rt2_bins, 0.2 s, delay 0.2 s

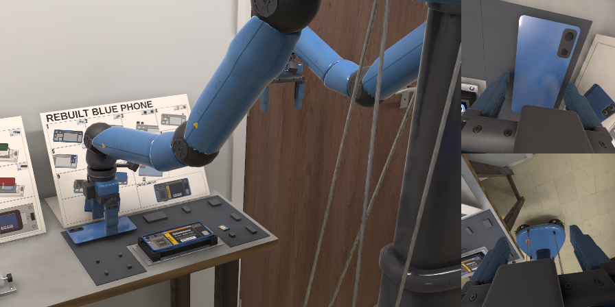R 634 -67 255, 0 0 -100, 0 -100 0, 94. L 528 456 29, 0 0 -100, 98 17 0, 86. Base. Camera -828 669 764, 86 -35 -37, -36 -93 3

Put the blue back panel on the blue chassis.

0 128 128 128 128 128 128 0 128 128 124 128 128 128 21 128 128 128
